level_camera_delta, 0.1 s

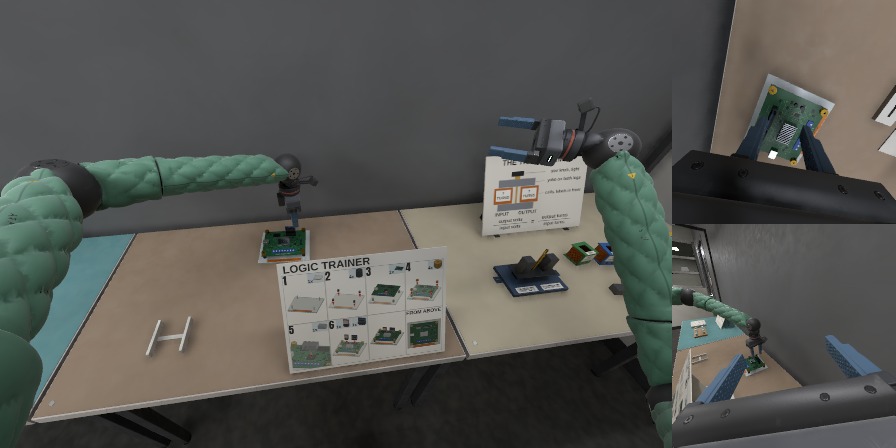R 396 288 629, -87 7 49, 47 -23 85, 110. L -150 643 728, 0 100 0, 26 0 -97, 46. Base. Camera 764, 0 68 74, 100 0 0

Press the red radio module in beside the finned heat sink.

R500500500500500500500 L534504477500480500500 B500500500
